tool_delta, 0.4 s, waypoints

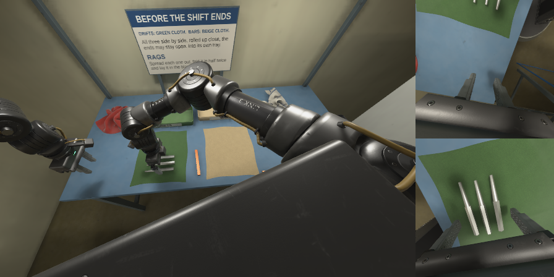R -228 626 273, 0 100 0, -10 0 100, 110. L -475 527 209, 0 100 0, 10 0 -100, 40. Base. Head -23 57. Camera 668, 0 84 54, 100 0 0

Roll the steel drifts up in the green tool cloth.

R500499521 L500500500 B500500500 E501500
